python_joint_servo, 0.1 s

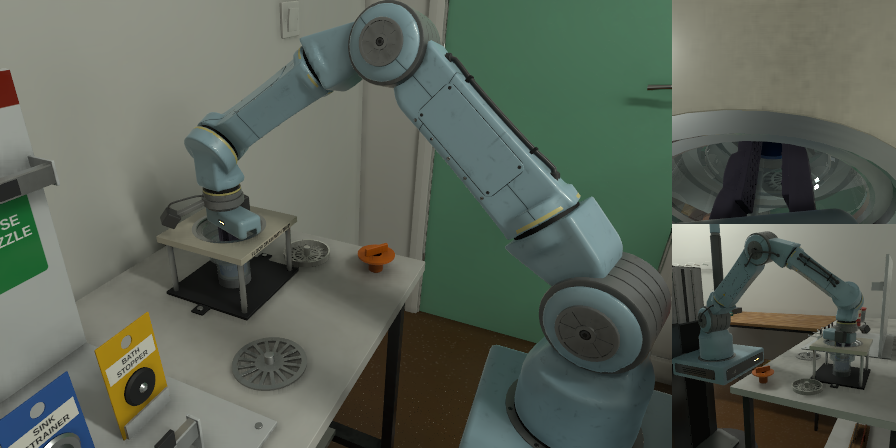R joints 17 44 20 85 -34 63 100, 642 -46 66, -1 1 -100, 94 -34 -1, 17. Torso joints 444. Camera 133 566 508, 39 -80 -45, -90 -44 0
arm.servo_j([0.288, 0.776, 0.343, 1.477, -0.588, 1.107, 1.750])
arm.gripper.move(0.017)
torso.move(0.444)

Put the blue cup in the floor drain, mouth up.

arm.servo_j([0.288, 0.771, 0.343, 1.483, -0.586, 1.107, 1.751])
arm.gripper.move(0.012)
